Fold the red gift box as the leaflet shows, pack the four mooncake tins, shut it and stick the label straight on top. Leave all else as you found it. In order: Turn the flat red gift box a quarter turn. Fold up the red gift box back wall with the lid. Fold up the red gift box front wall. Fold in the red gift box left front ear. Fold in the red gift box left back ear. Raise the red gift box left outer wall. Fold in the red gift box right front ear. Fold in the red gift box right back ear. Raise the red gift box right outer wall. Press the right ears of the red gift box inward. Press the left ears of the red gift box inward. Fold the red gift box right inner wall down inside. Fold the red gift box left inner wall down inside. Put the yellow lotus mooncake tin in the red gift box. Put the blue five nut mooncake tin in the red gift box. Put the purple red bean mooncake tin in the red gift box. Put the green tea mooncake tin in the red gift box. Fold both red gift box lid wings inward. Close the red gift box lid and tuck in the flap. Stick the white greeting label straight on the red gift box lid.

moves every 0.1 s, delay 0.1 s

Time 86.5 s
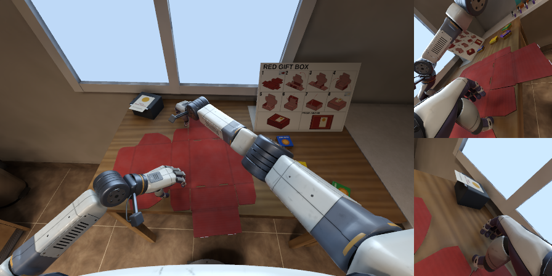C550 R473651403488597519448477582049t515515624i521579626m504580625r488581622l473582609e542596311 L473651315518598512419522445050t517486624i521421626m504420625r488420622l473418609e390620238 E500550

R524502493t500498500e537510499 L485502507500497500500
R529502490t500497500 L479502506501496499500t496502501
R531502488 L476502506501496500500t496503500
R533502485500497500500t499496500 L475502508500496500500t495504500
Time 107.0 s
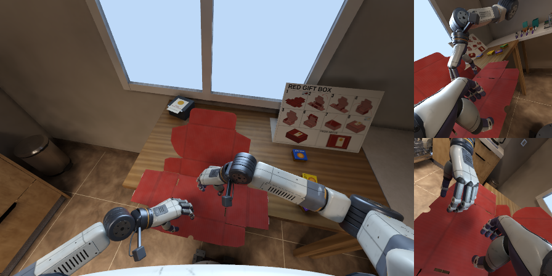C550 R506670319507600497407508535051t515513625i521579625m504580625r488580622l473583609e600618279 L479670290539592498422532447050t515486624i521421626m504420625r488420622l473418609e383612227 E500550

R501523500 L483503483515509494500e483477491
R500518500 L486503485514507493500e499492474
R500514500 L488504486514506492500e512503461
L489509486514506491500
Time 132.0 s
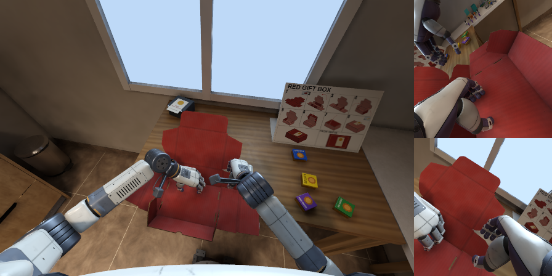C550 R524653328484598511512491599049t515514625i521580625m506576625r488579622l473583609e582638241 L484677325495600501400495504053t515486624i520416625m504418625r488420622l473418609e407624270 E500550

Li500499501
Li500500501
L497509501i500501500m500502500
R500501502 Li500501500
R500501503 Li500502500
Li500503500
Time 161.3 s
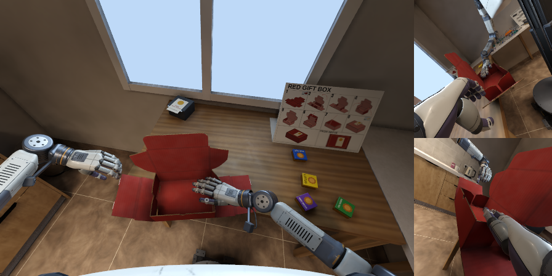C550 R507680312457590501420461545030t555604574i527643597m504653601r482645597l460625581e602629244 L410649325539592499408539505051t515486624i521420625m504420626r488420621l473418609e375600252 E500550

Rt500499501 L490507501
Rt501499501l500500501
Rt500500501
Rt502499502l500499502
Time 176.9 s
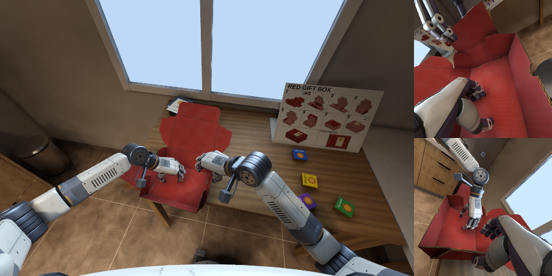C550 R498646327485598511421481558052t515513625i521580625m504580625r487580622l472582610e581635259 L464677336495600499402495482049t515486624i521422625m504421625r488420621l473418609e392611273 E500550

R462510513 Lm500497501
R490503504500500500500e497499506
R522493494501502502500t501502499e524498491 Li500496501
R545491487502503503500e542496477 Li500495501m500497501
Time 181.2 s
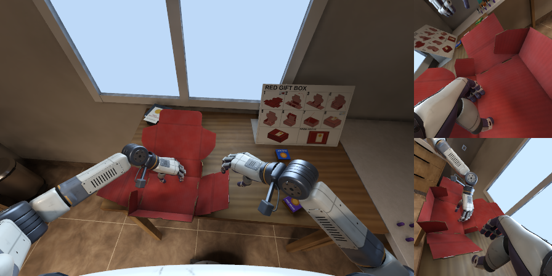C550 R524636319479596518426472562052t515514625i521580625m504580625r487580622l472582610e608625244 L464677336496600500402496483054t515486624i520416625m504418625r488421621l473418609e392611273 E500550

Li500500501m500501501
R500501502 Li500501501m500502501r498496501
hold
Li501502500
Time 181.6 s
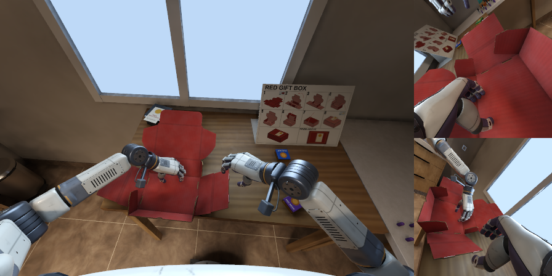C550 R524636320479596518426472562052t515514625i521580625m504580625r487580622l472582610e608625244 L464677336496600500402496482053t515486624i520417626m504419626r488421622l473418609e392611273 E500550

Lm500502500r499496500
Li501503500r499495500
Li501503500
R497501502 L499499501500500500500m499502500
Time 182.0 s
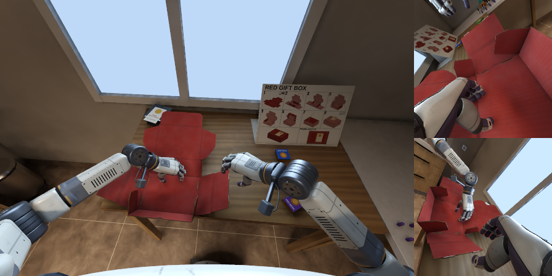C550 R524637319479596518426472562052t515514625i521580625m504580625r487580622l472582610e608625244 L464677337496600500402496482052t515486624i521417626m504420626r487421622l473418609e392612273 E500550

R481508503498495497500 L496490499i501504499
R462515505496490493500 L492477498500500499500i500504499m500501499
R448520506495487490500 L484468494500500498500i500501500m500499500r501502500
R444520506495486489500 L477464489500501496500r501503500
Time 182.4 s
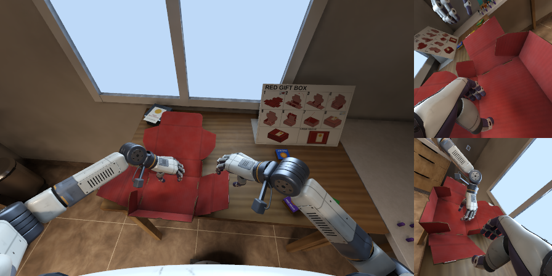C550 R517639320481597514422476558052t515513625i521580625m504580625r487580622l472582610e603628249 L462673336496600500402497482050t515486624i521421625m503421626r486416622l473418609e390610272 E500550

R444520506495486490500 L471465485500501495500i500499500m500499500
R445520505495487490500 L468465485500501494500
R445521506495487490500 L464467487500501494500
R446522506495487491500 L462471490500501493500
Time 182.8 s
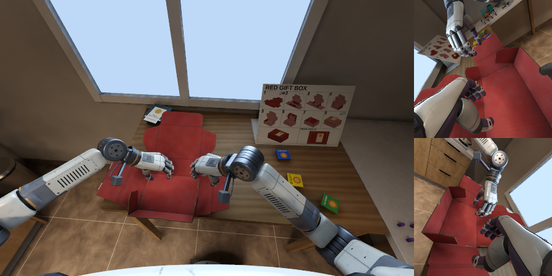C550 R497647322493600505410492544052t515514625i521580625m504580625r487580622l472582610e585631267 L453659331503600501401503483050t515486624i521421625m504420625r487419622l473418609e380601265 E500550

R451527506495488492500 L457478494501501492500
R459535504496490493500e459498516 L454484498501501492500
R474545502498493495500e473502502 L453491501501500492500
R488551500 L454496503501500491500
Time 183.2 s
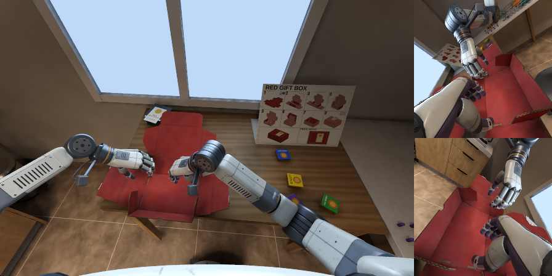C550 R479658324505600498404505529052t515514625i521580625m504580625r487580622l472582610e567630278 L438650328512599502402513485050t515486624i521421625m504420625r487419622l473418609e371591256 E500550

R498544500 L460506503501500491500
R501532500 L467514503501500492500
R501522501 L473523502501500493500
R500519500 L476527502501500494500
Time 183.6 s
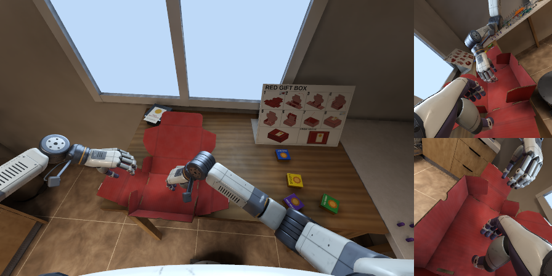C550 R475674324507600498404508526051t515514625i521580625m504580625r487580622l472582610e563632276 L422651329524597504404524485050t515486624i521421625m504420625r487419622l473418609e369590251 E500550

R500513500 L480529501500500495500
L484529501500500496500
L486529502500500497500e509514507
Ri500504501 L486525504500500497500
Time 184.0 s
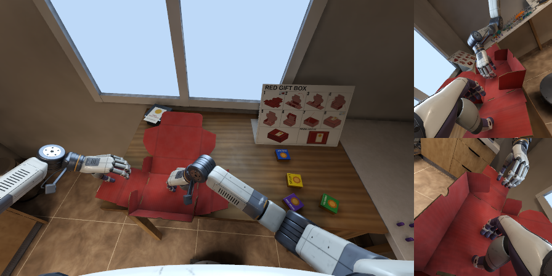C550 R474677325505600499404505526049t515514625i521577625m504579625r487580622l472582610e563632275 L414661330531595505406532485050t515486624i521421625m504420625r487419622l473418609e372596253 E500550

L492502507501500495500
Ri500505501m500503501 L502475511501500493500
Ri500506501 L512460515497499491500
L519463515491499490500
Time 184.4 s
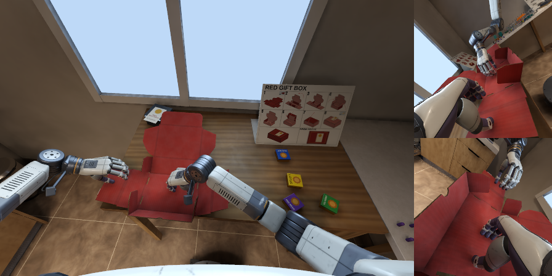C550 R474677324505600499404505526049t515513625i521577625m504578625r487580622l472582610e563632275 L412663332537593506409538486050t515486624i521421625m504420625r487419622l473418609e374599255 E500550

Ri501507501m500503501 L523478513486498491500
Ri501507501m500503501 L524491512483498492500
L523499510482498493500
Ri501508501 L523502509481498493500
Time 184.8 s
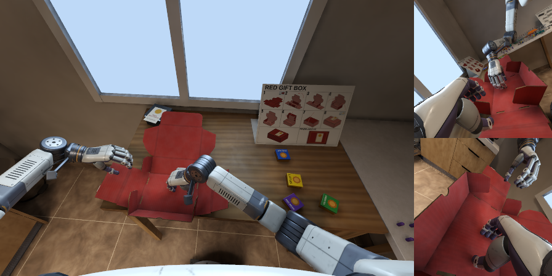C550 R474677324505600499404505526050t515513625i521577625m504579625r487580622l472582610e563632275 L421652336549586490415546476050t515486624i521421625m504420625r487419622l473418609e378601263 E500550

L523503508482498494500
Ri501509501 L524504508482497494500
Rm499503501 L523503508482497494500e514507518
L523503508481498494500
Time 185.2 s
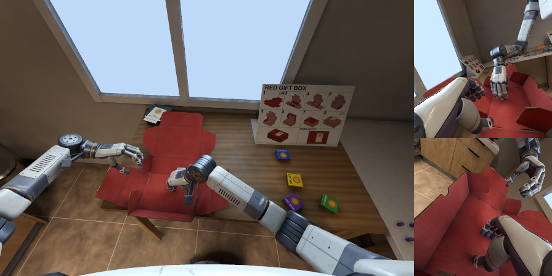C550 R474677324505600499404505526050t515513625i521578625m504580625r487580622l472582610e563632275 L430652338556579474419546464050t515486624i521421625m504420625r487419622l473418609e383604268 E500550

Ri501510501m499503501 L522503508482498494500
L522504507483498494500
Ri500510500 L515503505488498496500
Ri500511500
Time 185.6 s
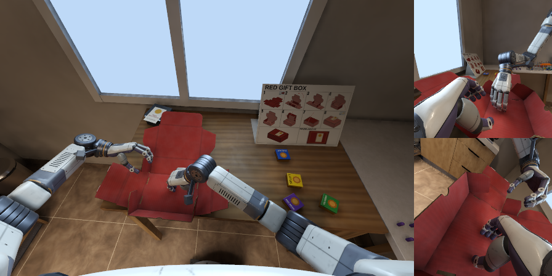C550 R474677324504600499404504526051t515513625i521578626m504580625r487580622l472582610e563632275 L440653340563564457424541450050t515486624i521421625m504420625r487419622l473418609e390608276 E500550

hold
hold
Ri501511500
Ri501512500m500502501
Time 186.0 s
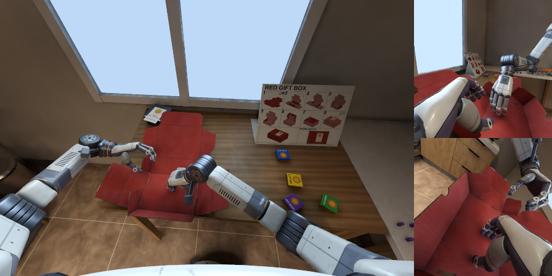C550 R475677324505600499404505526051t515513625i521578625m504580625r487580622l472582610e563632275 L441653340564563456425540448050t515486624i521421625m504420625r487419622l473418609e390608276 E500550

L498502503
hold
Rm500502501 L498502502
hold
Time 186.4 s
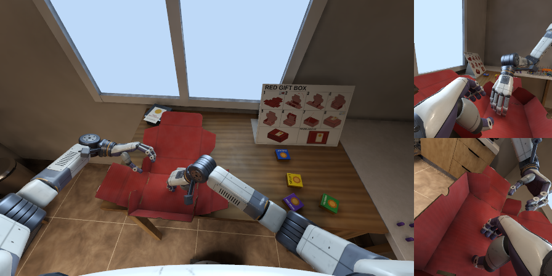C550 R475677324504600499404504526052t515513625i521582625m504580625r487580622l472582610e563632275 L441653341564563456425540448050t515486624i521421625m504420625r487419622l473418609e391608277 E500550

hold
Ri500507501 Lt504499500i500497500
Lt527485499i500486500m500490502r500497500
Ri500505501m501502501 Lt549462487i503460491m500467501r499484500l497492498
Ri500504500 Lt551441470i504450481m500445491r497461494l493480493
Lt525431456i504456477m501445482r496446481l490470486
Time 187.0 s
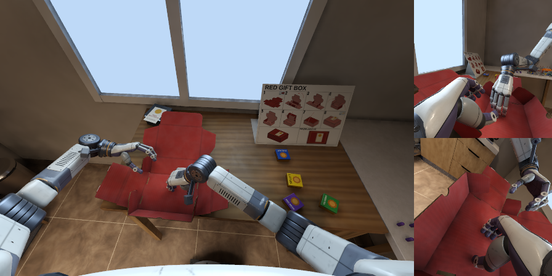C550 R474677324504600499404504526053t515513625i521583626m504580626r487580622l472582610e563632275 L440653341564563456425540448052t552465620i523395622m504400628r487410622l471414608e391608277 E500550

Ri500503500 Lt496442459i503472479m501464482r496455478l491469481
Rm500502500 Lt484465475i502487488m501484488r498479486l495482487
Ri500502500 Lt491486490i501494493m500491491r499490491l497491492
Lt493495498m500493492r500495495l499498497
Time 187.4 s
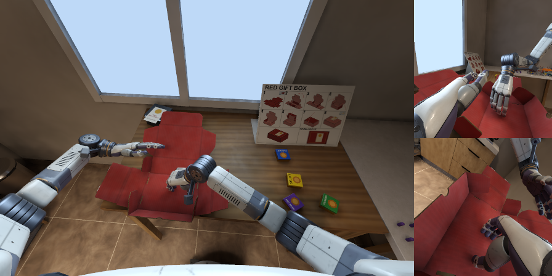C550 R474677324504600499404504526053t515513625i521583626m504580625r487580622l472582610e563632275 L440653341564563456425540448028t561399575i526358599m504353609r483360603l462381590e391608277 E500550

Ri500501500 L499508502498500500500t496498501i500499499l499497496
L499524504493500500500t496498500m500497497l499498497
Ri499500501 L499533503492501500500
L500529499494501500500
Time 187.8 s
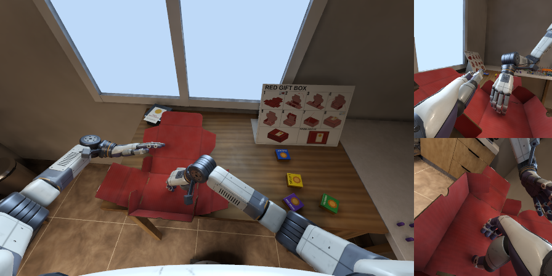C550 R474677325504600499404504526053t515513625i521582625m504580625r487580622l472582610e563633275 L440656341564562454425539447029t556397575i527357597m504347602r483355598l461380589e393609279 E500550

Ri500499501m500501501 L499521496t501500500
L498517493
Ri500499500 L499515492503500499500t499500500
Rm499500500 L499513491510500499500t497499500
